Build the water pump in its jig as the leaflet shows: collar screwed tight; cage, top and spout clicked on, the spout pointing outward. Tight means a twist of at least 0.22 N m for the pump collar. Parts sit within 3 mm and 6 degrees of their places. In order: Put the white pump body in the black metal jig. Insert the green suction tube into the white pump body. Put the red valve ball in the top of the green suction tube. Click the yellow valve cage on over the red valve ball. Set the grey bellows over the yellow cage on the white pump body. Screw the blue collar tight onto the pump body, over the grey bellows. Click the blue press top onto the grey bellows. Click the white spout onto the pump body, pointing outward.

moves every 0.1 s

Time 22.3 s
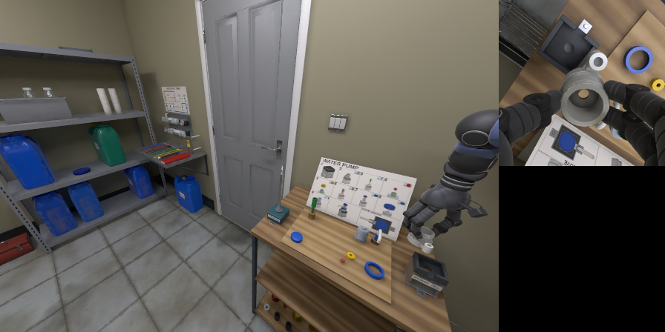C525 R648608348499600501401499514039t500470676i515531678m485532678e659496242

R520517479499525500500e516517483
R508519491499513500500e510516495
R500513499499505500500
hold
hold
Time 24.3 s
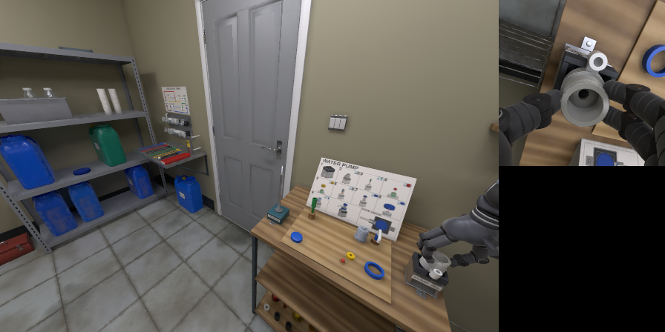C525 R653623336496599511407492537039t500470676i515531678m485532678e671508223

R498502504493500499500
R498502503495500499500
hold
R499499501
hold
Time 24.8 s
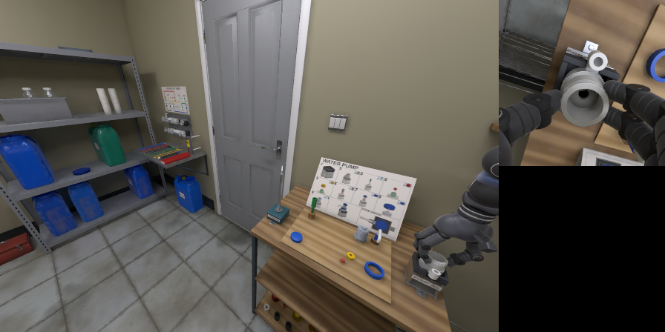C525 R652625337497600503407496537039t500470676i515531678m485532678e669507231

hold
R498503500
R498506500
R499505500
hold
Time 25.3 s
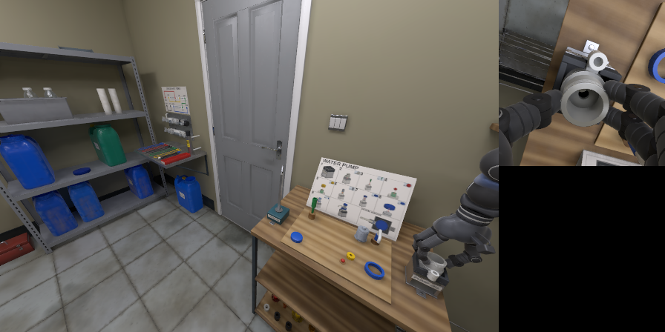C525 R653627338498600503407497537039t500470676i515531678m485532678e669508232

hold
hold
Rt500510497i500492498m500491498
Rt500501500i500499500m500499500
Rt500499500i500501500m500501500
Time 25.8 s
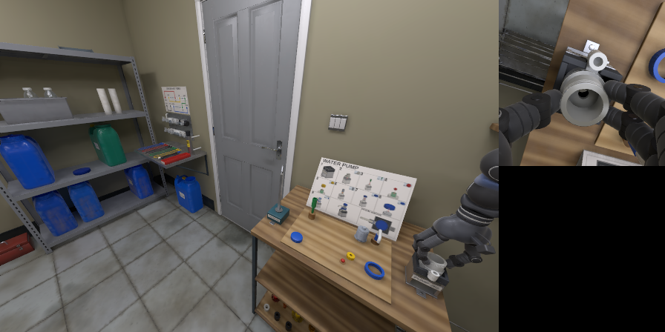C525 R653627338498600503407497537042t500468677i515533678m485533679e669508232

Rt500498500i500503500m500503500
Rt500497500i500504500m500504500
R498497500t500492500i500507500m500507500
R498488500i500505500m500505500
R497478501501499500500i500503500m500502500e497490497
R492470506504492499500e496485493
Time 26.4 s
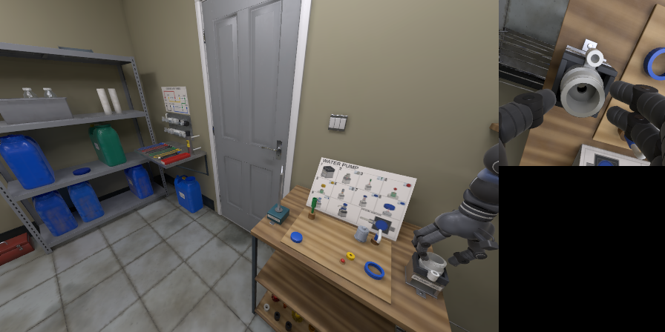C525 R652621338497600504407496536056t500460677i515539678m485539679e668506231

R485468513508483497500e496484491
R476475522515474493500
R469486528522468489500
R466495529525465485500
R467498529525464482500e510511481
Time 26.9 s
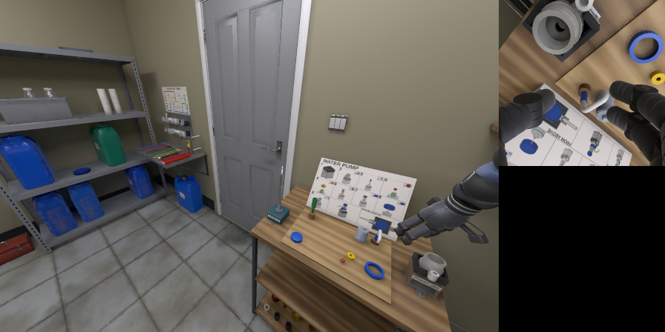C525 R639613352505593536402512485056t500460677i515539678m485539679e669502223

R468500529523464479500e506510491
R468500529519464477500e503509501
R468500530511463475500
R468499531505463473500
R468500531500463472500e484490536
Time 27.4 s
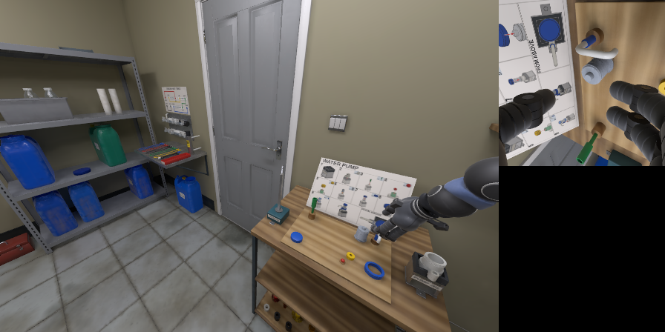C525 R624613368509580560445554437056t500460677i515539678m485539679e667502229

R469499530498463472500e479485538
R469498530497463472500e475483539
R470498530496463472500e473483539
R470499531496463472500e470484539
R469498532496463472500e468484539
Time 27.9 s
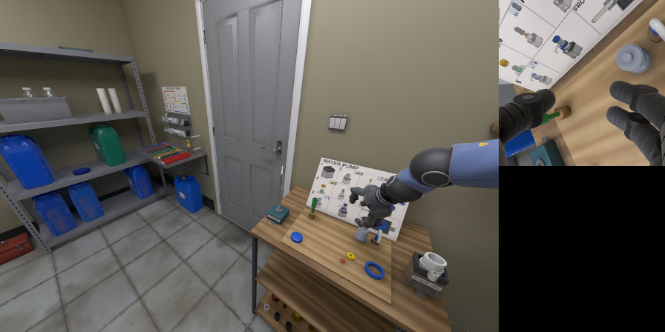C525 R610613383509579560517558421056t500460677i515539678m485539679e653492250

R468499532496463472500
R467498533496463472500e474499538
R465499535497463472500e473503539
R463499537497464473500
R462498538497467475500
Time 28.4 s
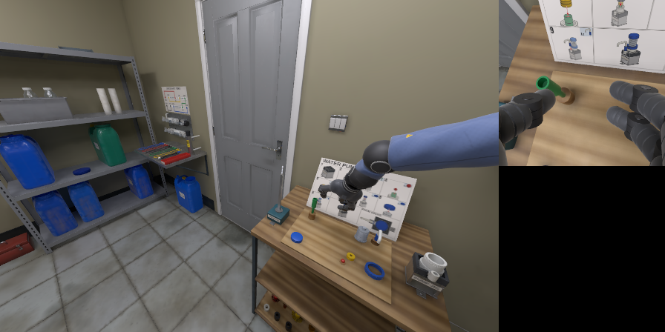C525 R591613403508579560589522459056t500460677i515539678m485539679e635487270

R463498537497471478500
R471498529498479483500
R479499520499487489500e472498521
R489499510500494495500
hold
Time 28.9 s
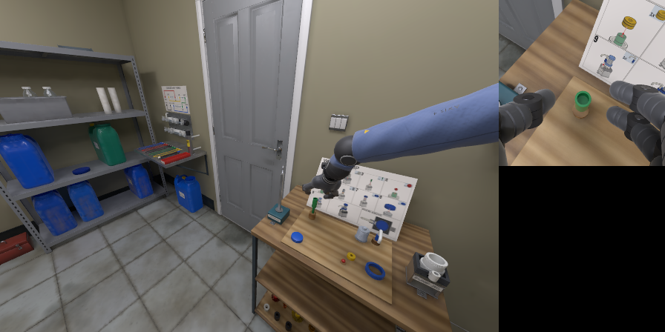C525 R581613414509579560599500485056t500460677i515539678m485539679e618484283

R499498500
hold
R498499500499500500500t500504500i500496500m500495500
R499500503490500501500t500507500i500493500m500493500
R500501506480500502500t500506499i500496499m500495499
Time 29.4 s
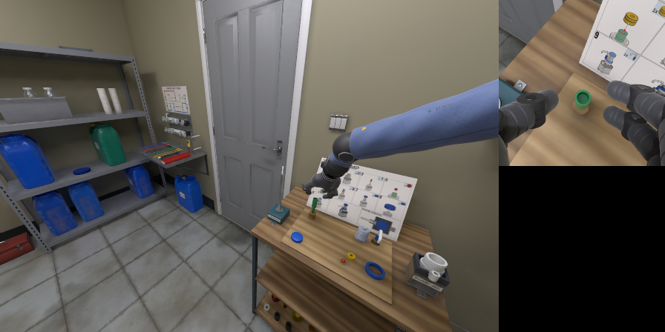C525 R581613415508585553599500485047t500465677i515534678m485534679e616484285

R499502509473500502500t500503500i500497500m500496500e477520531
R500503509470501502500t500505500i500495500m500494500e475536541
R500508508471501503500m500495500e466542547
R500512508474501503500t500504500i500495500e457544548
R499514507479501502500t500506498i500495499m500494498e454547547
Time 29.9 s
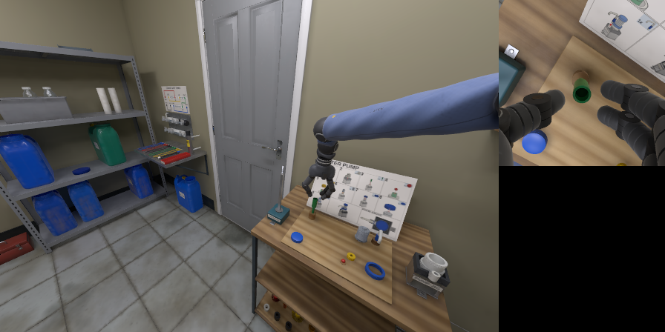C525 R581618418503600507599498485035t500471676i515529678m485528678e602499303

R497517504487501500500t500501500i500498500m500499500e470543533
R497519500
R500512498499500499500t500498501
hold
hold
